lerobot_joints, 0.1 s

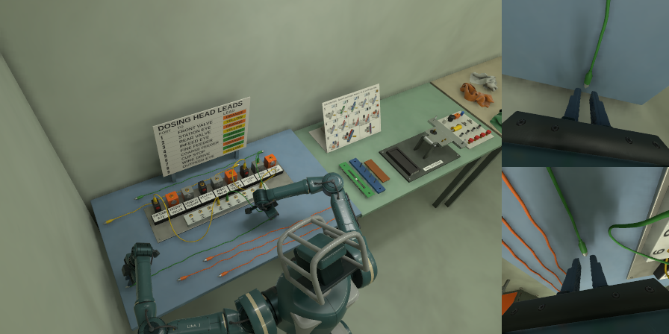R joints 107 17 -112 93 -83 96 -20, 461 -124 51, 2 -42 -91, 100 2 1, 18. L joints 103 76 -106 91 -110 92 -75, 439 557 53, 1 41 -91, -100 -2 -2, 18. Torso joints 308. Base. Camera -211 456 1451, 53 -34 -77, -47 -88 7
{"right_j1.pos": 106.9, "right_j2.pos": 17.0, "right_j3.pos": -112.2, "right_j4.pos": 92.7, "right_j5.pos": -83.1, "right_j6.pos": 95.8, "right_j7.pos": -20.1, "right_grip.pos": 17, "left_j1.pos": 103.3, "left_j2.pos": 76.2, "left_j3.pos": -106.1, "left_j4.pos": 90.5, "left_j5.pos": -110.2, "left_j6.pos": 92.1, "left_j7.pos": -74.7, "left_grip.pos": 16, "t1.pos": 307.9, "forward.pos": 0.0, "left.pos": 0.0, "turn_left.pos": 0.0}

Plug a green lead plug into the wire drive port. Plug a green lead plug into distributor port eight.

{"right_j1.pos": 106.9, "right_j2.pos": 17.0, "right_j3.pos": -112.2, "right_j4.pos": 92.6, "right_j5.pos": -83.1, "right_j6.pos": 95.8, "right_j7.pos": -20.1, "right_grip.pos": 17, "left_j1.pos": 103.1, "left_j2.pos": 76.1, "left_j3.pos": -106.2, "left_j4.pos": 90.5, "left_j5.pos": -110.5, "left_j6.pos": 92.0, "left_j7.pos": -74.4, "left_grip.pos": 16, "t1.pos": 307.9, "forward.pos": 0.0, "left.pos": 0.0, "turn_left.pos": 0.0}
